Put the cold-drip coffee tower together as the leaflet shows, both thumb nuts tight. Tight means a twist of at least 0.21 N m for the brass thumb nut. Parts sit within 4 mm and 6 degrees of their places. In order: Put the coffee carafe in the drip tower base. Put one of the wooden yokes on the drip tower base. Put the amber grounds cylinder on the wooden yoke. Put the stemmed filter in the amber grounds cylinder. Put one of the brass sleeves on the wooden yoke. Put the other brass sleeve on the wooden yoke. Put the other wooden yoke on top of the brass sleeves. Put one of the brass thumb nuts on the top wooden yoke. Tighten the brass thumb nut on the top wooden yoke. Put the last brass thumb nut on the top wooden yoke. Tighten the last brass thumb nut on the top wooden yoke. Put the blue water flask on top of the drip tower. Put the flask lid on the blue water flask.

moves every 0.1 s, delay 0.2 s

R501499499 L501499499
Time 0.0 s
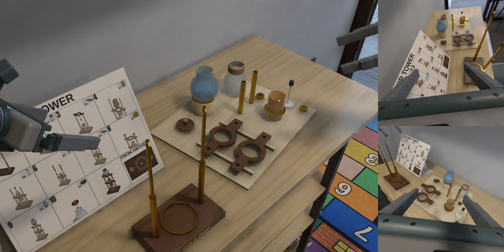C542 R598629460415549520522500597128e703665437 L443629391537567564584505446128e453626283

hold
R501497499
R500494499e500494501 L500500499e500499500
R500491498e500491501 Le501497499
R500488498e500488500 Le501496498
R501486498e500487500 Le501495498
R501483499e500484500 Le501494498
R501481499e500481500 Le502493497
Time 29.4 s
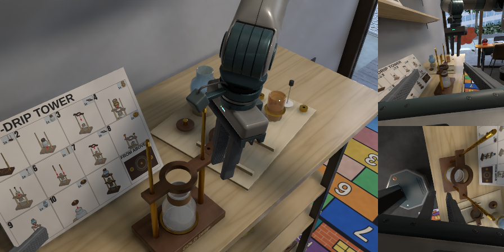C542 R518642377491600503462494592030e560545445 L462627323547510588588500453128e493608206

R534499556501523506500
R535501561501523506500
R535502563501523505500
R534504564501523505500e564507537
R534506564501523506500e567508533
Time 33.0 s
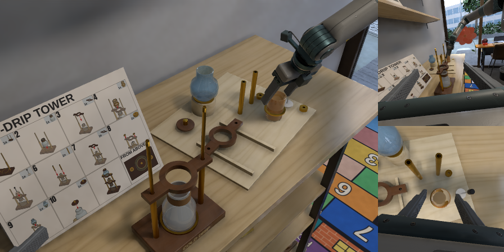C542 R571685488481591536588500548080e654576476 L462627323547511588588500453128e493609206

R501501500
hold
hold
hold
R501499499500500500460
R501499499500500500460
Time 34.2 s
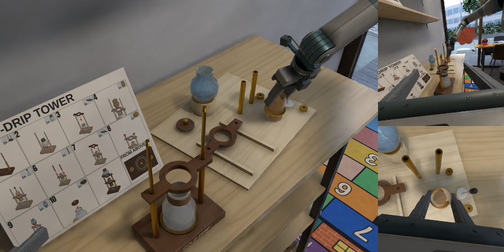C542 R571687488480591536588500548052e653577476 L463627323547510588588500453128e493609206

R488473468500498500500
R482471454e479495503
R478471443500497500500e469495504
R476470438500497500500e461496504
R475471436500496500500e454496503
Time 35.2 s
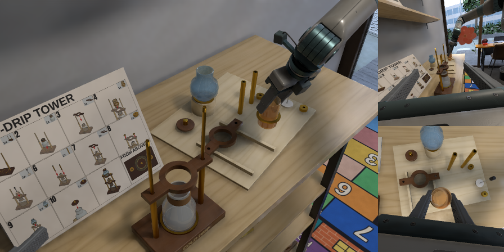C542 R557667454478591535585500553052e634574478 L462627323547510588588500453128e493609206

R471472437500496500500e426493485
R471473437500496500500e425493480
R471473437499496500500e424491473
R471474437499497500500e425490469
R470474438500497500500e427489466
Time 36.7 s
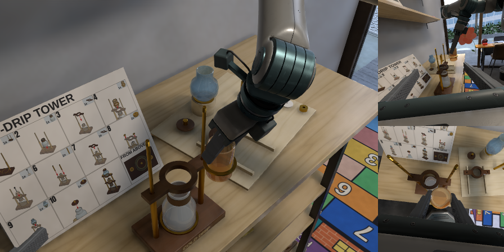C542 R514636381474591531576499565052e554561441 L462627322547510588588500453128e493608206

R463512529499497501500
R472517529
R482519521
R492516511
R498510504
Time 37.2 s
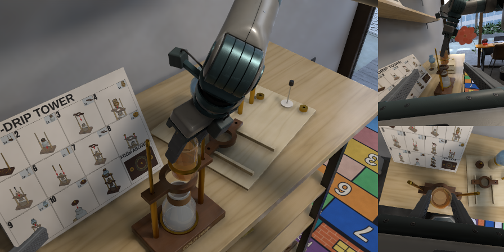C542 R497637385473592530573500568052e553562440 L462627323547510588588500453128e493608206

hold
hold
hold
hold
hold
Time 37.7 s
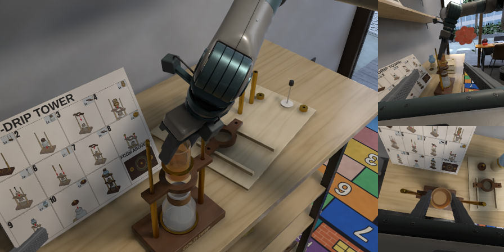C542 R494642387472591529573500569052e554565441 L462627322547510588588500453128e493608206

R502503500
R502509500
R502517500
R502522501
R502521501
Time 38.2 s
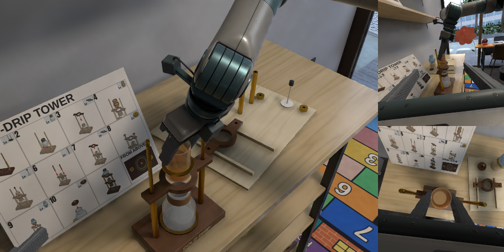C542 R495643387472591529573500569052e554566441 L462627323547510588588500453128e493608206

R502516500e498509497
R502509500
R502504500500500500516
hold
hold
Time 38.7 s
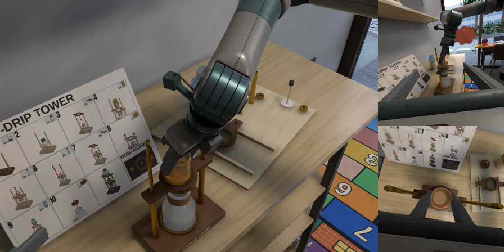C542 R495651388472591529573500569052e554571440 L462627323547510588588500453128e493609206

hold
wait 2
R503493498
R506486495
R514474487
R522465479500501500500
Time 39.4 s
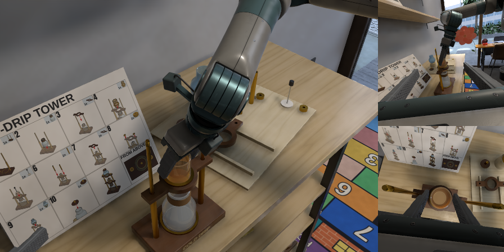C542 R495651388472591529573500569068e554571440 L462627323547510588588500453128e493609206

R530461473501502500500
R536463473501503500500e490478487
R541471486501504500500e497482496
R545480504500504500500e509486510
R548491526500505500500
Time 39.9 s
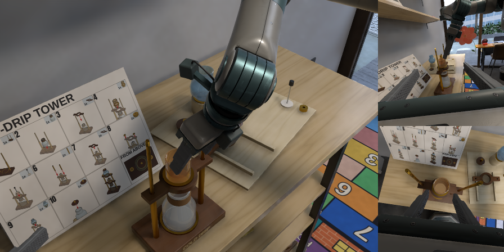C542 R503638379472591530574500568068e551564438 L462627323547510588588500453128e493609206

R548500544500506500500
R546507555500507499500
R544511560500507499500e552505549
R541513562500506499500
R539514563501506499500
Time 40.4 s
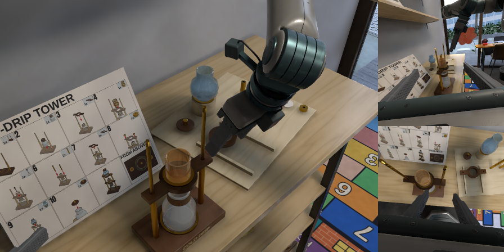C542 R521635389473591532578501562068e561561448 L462627323547510588588500453128e493609206

R538515563501505500500
R537515564501505500500e571507539
R538515564500505500500e577505536
R537515564500505500500e579505531
R537515564500505500500e581505526
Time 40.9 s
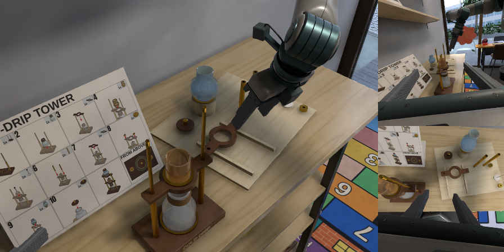C542 R537641414477591534583500556068e588565467 L462627323547510588588500453128e493609206

R537515564501505500500e581505521
R537515564501505500500e581505515 Le499502502
R537515563501505500500e580504510
R537515563500505500500e577503504
R537515564500505500500
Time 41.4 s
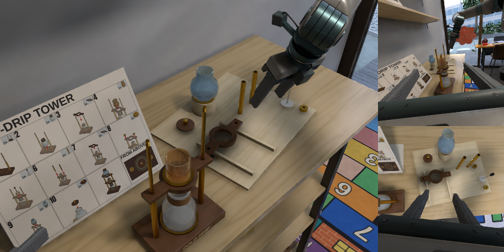C542 R550646438479591536586500551068e621567477 L462627323547510588588500453128e493609206

R537515564501505500500
R537516564501506500500
R537515564501506501500e559502491
R536515564501505501468
R536515563501504501500
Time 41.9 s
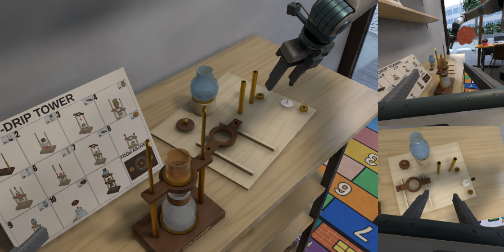C542 R565653463482591537590500544068e651568477 L463627323547510588588500453128e493609206

R536516562500504500500
R534516557500504500500
R529515550501504500500
R521516535e511502496
R513516521501502500500e503501499
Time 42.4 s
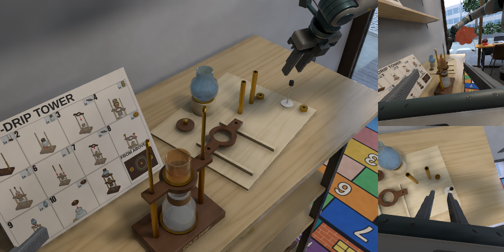C542 R581661491484591538593500538036e671570472 L463627323547510588588500453128e493609206

R506512509
R503506503
hold
hold
hold
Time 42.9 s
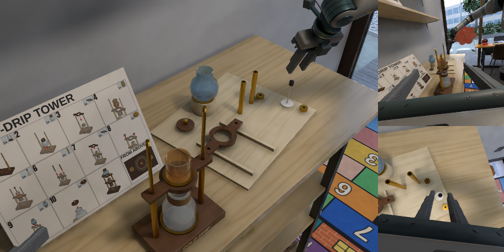C542 R586666501485591539594500535036e674570471 L463627323547511588588500453128e493609206

hold
R500503500
R499508501
R499516503
R499524503
R500527503
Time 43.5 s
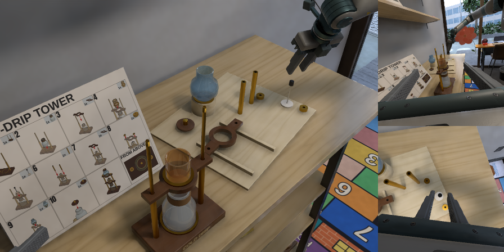C542 R586667501485591540594500535036e673571471 L463627323547511588588500453128e493609206

R500526502
R500521501
R500516500
hold
hold
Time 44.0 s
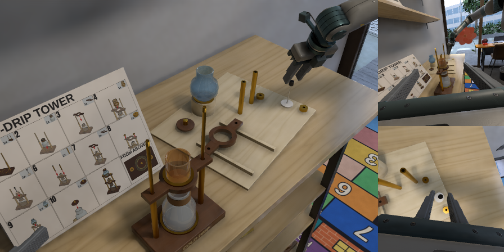C542 R586677502486591540594500535036e669574472 L463627323547511588588500453128e493609206

hold
hold
R501500499500500501464
hold
hold
hold
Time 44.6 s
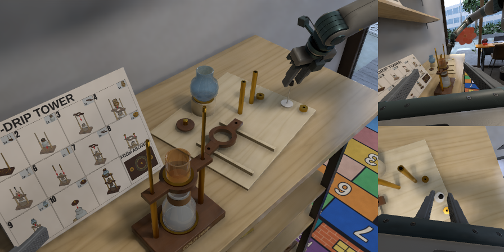C542 R585680502485591540594500535036e668575473 L463627323547511588588500453128e493609206

R501498500
R501492500
R499485498
R492477491500498500500e496490502
R483473481500496499500e493491503
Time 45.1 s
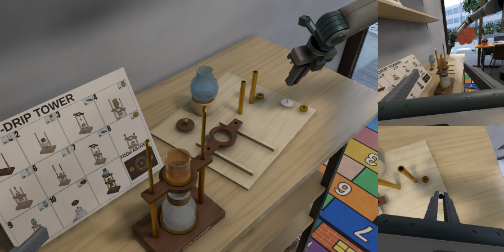C542 R585679502485591540594500535014e669575472 L463627323547511588588500453128e493609206

R470469469500493499500e483491506
R461468460500490500500e476493507
R455468454500489500500e468492509
R453467452500488500500e463492509
R453467451500488500500e458489509
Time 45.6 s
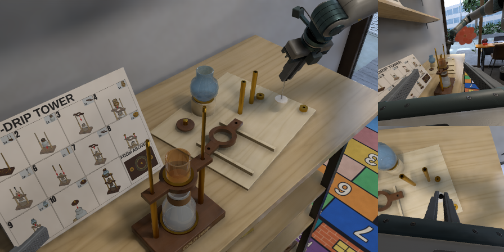C542 R575668493482591538590500543014e666572474 L463627323547511588588500453128e493609206

R453467450500488500500
R453467451500488500500
R453467450500488500500
R452467450500487500500e446484503
R453467450500487500500e445482501
